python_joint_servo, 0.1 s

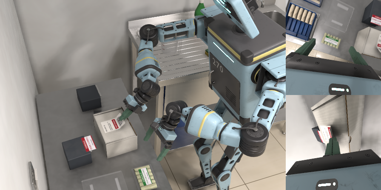R joints 96 20 -108 93 -145 66 4, 594 -71 129, 71 0 -70, -70 1 -71, 0. L joints 98 44 -91 105 58 -76 69, 556 213 204, 49 4 -87, 7 -100 -1, 110. Torso joints 499. Base. Camera 952 1049 1329, -29 -69 -67, -92 38 0
right.servo_j([1.681, 0.353, -1.881, 1.618, -2.539, 1.146, 0.071])
right.gripper.move(0.000)
left.servo_j([1.707, 0.762, -1.585, 1.831, 1.021, -1.325, 1.211])
left.gripper.move(0.110)
torso.move(0.499)
base.move(0.000, 0.000, 0.000)

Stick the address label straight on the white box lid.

right.servo_j([1.668, 0.352, -1.885, 1.615, -2.555, 1.142, 0.080])
right.gripper.move(0.013)
